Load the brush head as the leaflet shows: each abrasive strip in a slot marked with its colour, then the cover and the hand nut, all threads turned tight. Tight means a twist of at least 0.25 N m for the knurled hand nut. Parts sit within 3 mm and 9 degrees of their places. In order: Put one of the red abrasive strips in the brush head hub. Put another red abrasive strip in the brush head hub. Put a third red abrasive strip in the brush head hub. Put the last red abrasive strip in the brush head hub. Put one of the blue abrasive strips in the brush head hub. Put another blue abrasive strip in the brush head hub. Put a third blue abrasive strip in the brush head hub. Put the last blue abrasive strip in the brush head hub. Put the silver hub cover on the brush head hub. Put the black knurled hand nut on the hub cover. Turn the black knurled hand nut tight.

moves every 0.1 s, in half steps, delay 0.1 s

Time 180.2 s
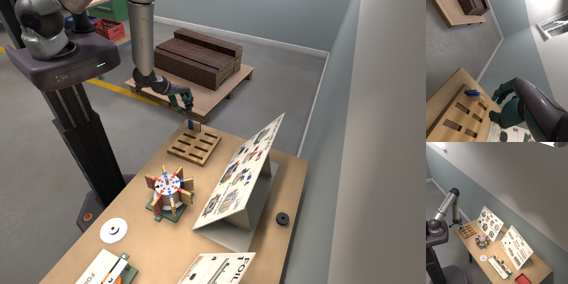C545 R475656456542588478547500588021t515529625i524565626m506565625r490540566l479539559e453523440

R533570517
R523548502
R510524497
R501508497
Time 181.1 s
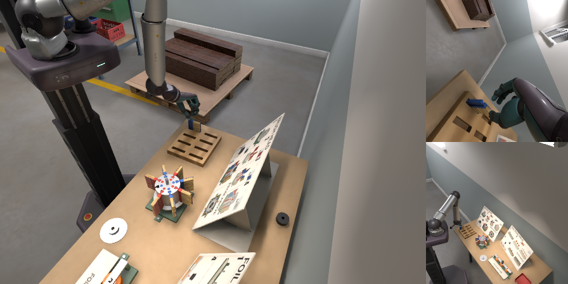C545 R481668460543588480543500590021t515529625i524565626m506565625r490540566l479539559e457533441

R505516496501500502500
R512530492
R515540490t500506500i500494500m500495500
R515540490
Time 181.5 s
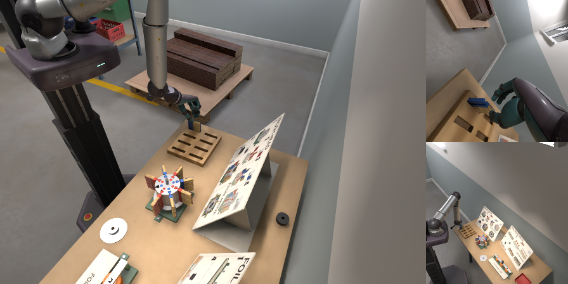C545 R483672459542589480543500590020t515530625i524564626m506564625r490540566l479539559e459537439

R512532492t500506500i500494500m500495500
R506520495t500505500i500494500m500495500
Rt500501500m500495500
Rt500502499i499498499m500499499
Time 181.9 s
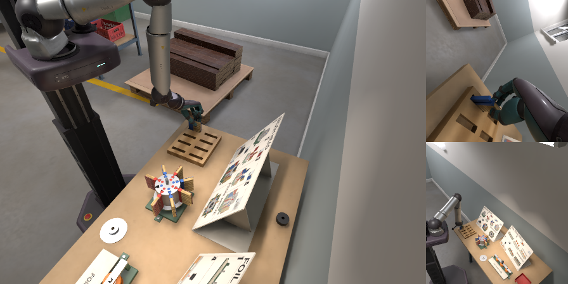C545 R484676458542589480543500590009t514534625i524558626m506559626r490540566l479539559e460541439

Rt501511496i499496498m500497498r500501499
Rt503520493i498493497m500495497r500500497l500500497
Rt503524491i498489496m499491496
Rt503522492r500500497
